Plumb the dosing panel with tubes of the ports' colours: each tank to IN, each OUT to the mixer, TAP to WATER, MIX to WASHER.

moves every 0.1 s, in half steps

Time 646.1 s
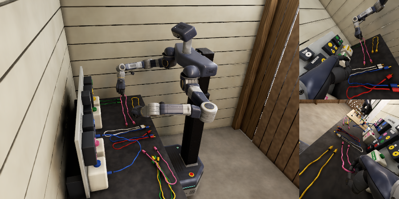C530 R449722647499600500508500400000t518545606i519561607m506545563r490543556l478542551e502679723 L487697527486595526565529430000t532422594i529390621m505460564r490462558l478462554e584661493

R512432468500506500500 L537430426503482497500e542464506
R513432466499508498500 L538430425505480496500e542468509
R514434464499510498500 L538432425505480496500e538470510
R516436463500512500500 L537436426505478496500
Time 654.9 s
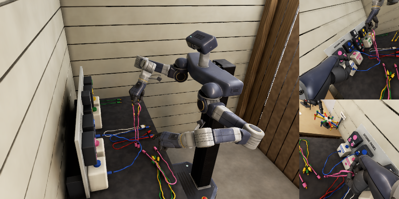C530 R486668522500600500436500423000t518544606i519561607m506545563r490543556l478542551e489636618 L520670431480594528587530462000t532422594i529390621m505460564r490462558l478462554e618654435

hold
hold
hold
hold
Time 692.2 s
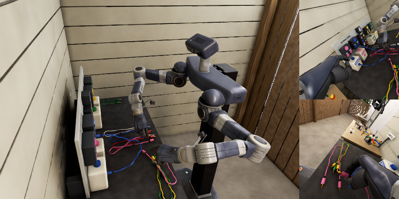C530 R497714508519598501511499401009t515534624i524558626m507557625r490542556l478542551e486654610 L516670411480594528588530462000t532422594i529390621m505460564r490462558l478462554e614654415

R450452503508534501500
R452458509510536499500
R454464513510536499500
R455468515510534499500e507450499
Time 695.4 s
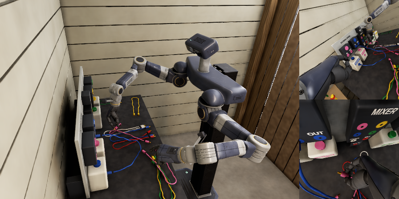C530 R451707517541579455429559538008t515535624i524558626m507557625r490542556l478542551e485634600 L516670411480594528588530462000t532422594i529390621m505460564r490462558l478462554e614654415

R503520482493534492500
R503522479493536492500
R503522479493536492500
R505524478492536494500
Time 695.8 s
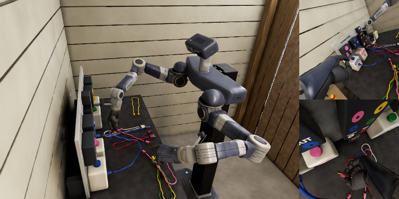C530 R451711512533575443442564551008t514535624i524558626m507558625r490542556l478542551e484637597 L516670411480594528588530462000t532422594i529390621m505460564r490462558l478462554e614654415

R506526476492536494500
R506526476492534494500e496512483
R506528476490534495500e496512483
R506530476490536495500e496514483
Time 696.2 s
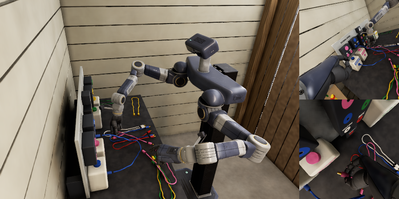C530 R452718505517569430463571560008t514535624i524558626m507558625r490542556l478542551e483640593 L516670411480594528588530462000t532422594i529390621m505460564r490462558l478462554e614654415

R506530476490536495500e497514484
R506530476489536496500e497512481
R506536479489534496500
R507540481490530498500
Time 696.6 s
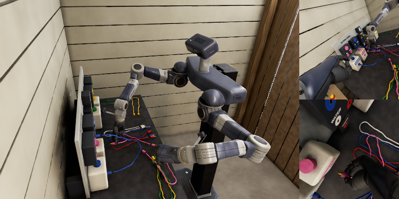C530 R452725499500563422482576562008t514535624i524558626m507558625r490542556l478542551e482643589 L516670411480594528588530462000t532422594i529390621m505460564r490462558l478462554e614654415

R507542484493524498500
R505542488496518498500
R501538492497510500500
R499532496
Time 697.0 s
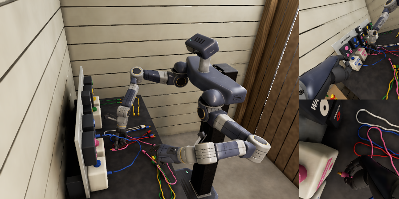C530 R452734496489560421491579561008t514535624i524558626m507558625r490542556l478542551e482648585 L516670411480594528588530462000t532422594i529390621m505460564r490462558l478462554e614654415

R502522499
R503512500e500504487
R503506503
hold
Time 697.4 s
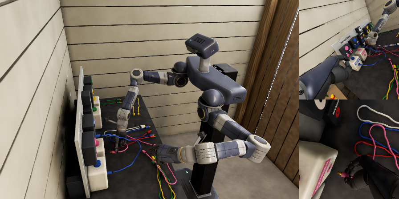C530 R452738495489560421491579561008t514535624i524558626m507558625r490542556l478542551e482650584 L516670411480594528588530462000t532422594i529390621m505460564r490462558l478462554e614654415

hold
R501498502
hold
R496498501
R489500499
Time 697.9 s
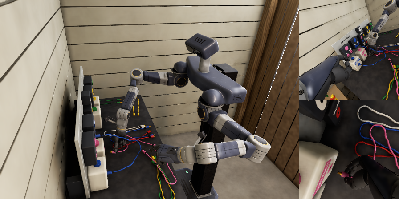C530 R451738495489560421491579561008t514535624i524558626m507558625r490542556l478542551e482650584 L516670411480594528588530462000t532422594i529390621m505460564r490462558l478462554e614654415

R482500497
R477500498
R477498498
R480498498500500497500
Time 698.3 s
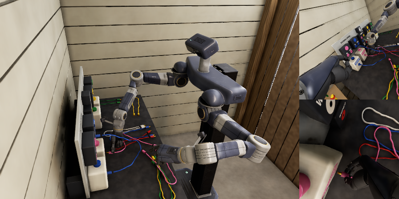C530 R447738494489560421491579561008t514535624i524558626m507558625r490542556l478542551e482653582 L516670411480594528588530462000t532422594i529390621m505460564r490462558l478462554e614654415

R484500500
R487498500
R489494499502500496500
R490492501503500492500
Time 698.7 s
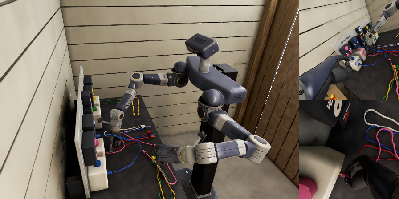C530 R443738494492561421494578562008t514535624i524558626m507558625r490542556l478542551e482655581 L516670411480594528588530462000t532422594i529390621m505460564r490462558l478462554e614654415

R490490501504500489500
R490490501503500492500
hold
hold
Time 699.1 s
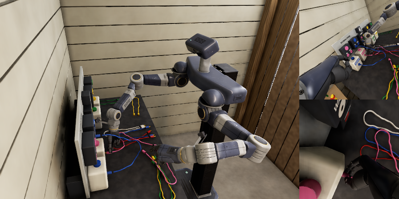C530 R443737494496564423498577564008t514535624i524558626m507558625r490542556l478542551e482656578 L517670411480594528588530462000t532422594i529390621m505460564r490462558l478462554e614654415

hold
R489492499t505531486i496482493m498485493r500501500
R485492497498500501500t506536482i496480491m498482491
R482490497t506537482i496479491
R480490496
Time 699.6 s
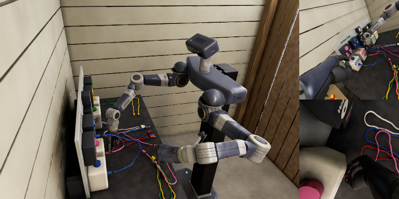C530 R441737494496564423498577564007t512536624i527557626m502558625r490543556l478542551e482657578 L517669411480594528588530462000t532422594i529390621m505460564r490462558l478462554e614654415

Rt508536481m503482490
hold
hold
R489496493
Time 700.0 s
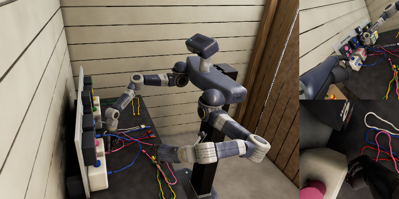C530 R441736494496564423498577564005t511537623i528556625m502558626r490543556l478542551e482657577 L517669411480594528588530462000t532422594i529390621m505460564r490462558l478462554e614654415

R485496492
R481496487
R476496484
R474496482
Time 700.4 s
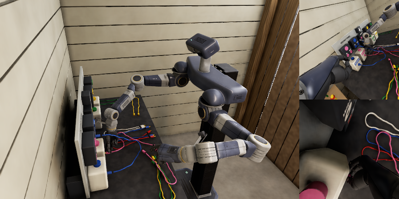C530 R440737494497564424499576565005t508538623i528556625m501560626r490543556l478542551e483658575 L517669412480594527587530462000t532422594i529390621m505460564r490462558l478462554e614654415

R473496481
hold
hold
hold
R480496483
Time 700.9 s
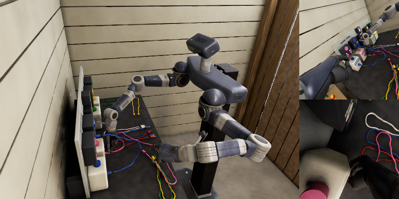C530 R440737493497565424499576565005t507539622i528556625m501561626r490543556l478542551e483659574 L517669412479594527587530462000t532422594i529390621m505460564r490462558l478462554e614654415

R484496485t512533484i492482492m504478489
Rt510525489i493486494m504482491r500499502l500500501e501494492
Rt508507498i495496498m503492496r500499504l501497503
Rt508494502i499504500m501498498r500498508l501498507
